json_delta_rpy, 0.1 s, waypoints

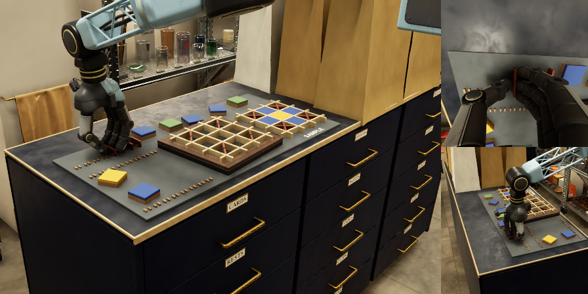R 840 292 36, -1 -12 -99, -4 -99 12, 7, tips 0 -17 176, 30 14 178, 0 14 177, -30 14 178. Base. Camera -117 997 574, 58 -70 -42, -76 -65 2

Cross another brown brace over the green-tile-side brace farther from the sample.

{"arm": {"position": {"x": 0.1, "y": -0.1, "z": 0.0}, "rotation": {"roll": 0.1, "pitch": 0.0, "yaw": -0.5}, "thumb": {"thumb_x": 0.0, "thumb_y": 0.1, "thumb_z": 0.1}, "index": {"index_x": 0.0, "index_y": -1.0, "index_z": 0.0}, "middle": {"middle_x": 0.0, "middle_y": 0.0, "middle_z": 1.0}, "ring": {"ring_x": 0.0, "ring_y": -2.0, "ring_z": 0.0}}}
